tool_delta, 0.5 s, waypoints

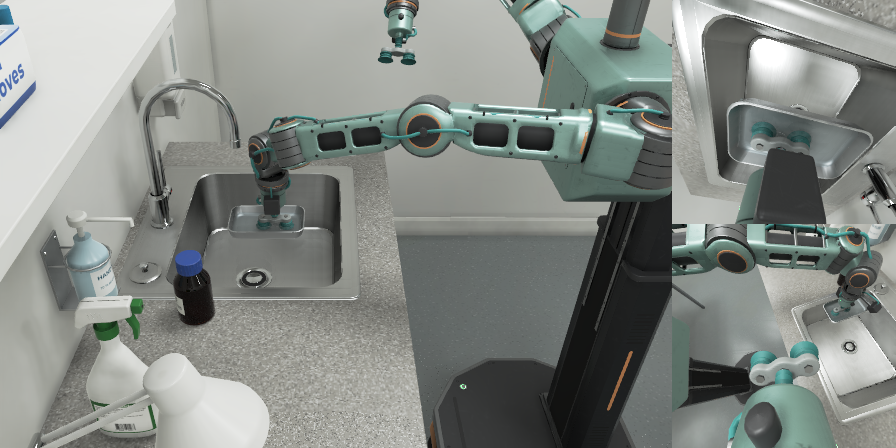R 132 482 1279, -10 71 -70, -99 -2 12, 40. L -124 786 1104, 1 100 -1, -100 1 -1, 0. Camera 861, 0 58 82, 100 -1 0

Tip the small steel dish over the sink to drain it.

R500500500 L500500500500501500500
